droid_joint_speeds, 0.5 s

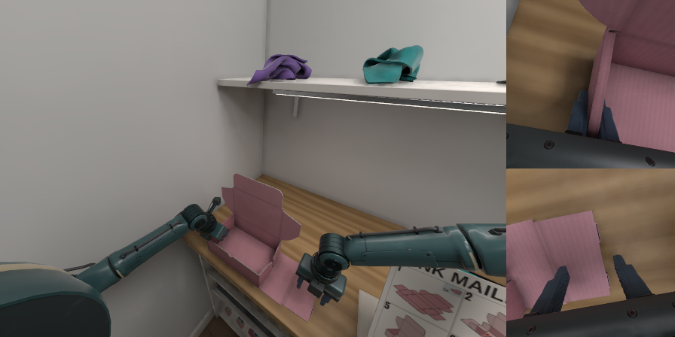R joints 91 18 -125 101 82 -52 102, 396 -55 29, 2 7 -100, -28 -96 -7, 60. L joints 15 44 -27 101 40 -64 11, 502 287 25, 49 -13 -86, -28 -96 -1, 9. Torso joints 499. Base. Head 19 31. Camera 112 28 592, 81 28 -51, 32 -95 0

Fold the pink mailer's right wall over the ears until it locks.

[-0.02, -0.02, 0.00, -0.03, -0.01, 0.01, 0.00, 0.45, 0.00, 0.00, 0.00, 0.00, 0.00, 0.00, 0.00, 1.00, 0.000, 0.000, 0.000, 0.000, 0.00, 0.00]
